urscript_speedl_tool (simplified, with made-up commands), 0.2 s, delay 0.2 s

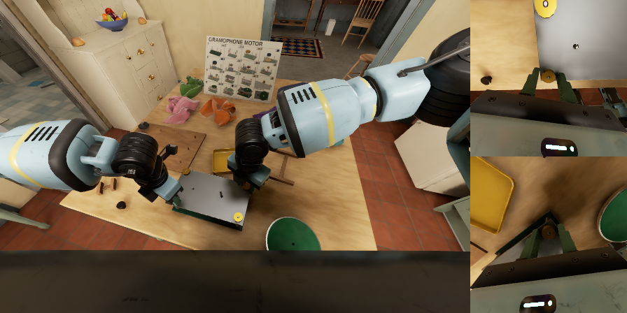R 35 449 234, 1 100 0, 77 0 -64, 37. L -194 450 193, 0 100 1, 86 1 -51, 36. Base. Head 0 52. Camera 538, 0 79 62, 100 0 0

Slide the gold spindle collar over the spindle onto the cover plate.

right: speedl(in_tool([0.010, 0.009, -0.085, 0.00, 0.00, 0.00]), a=5)
right: rq_move(170)
left: speedl(in_tool([0.002, -0.009, -0.087, 0.00, 0.00, 0.00]), a=5)
left: rq_move(171)
set_base([0.000, 0.000, 0.00])
set_head([0.00, 0.00])
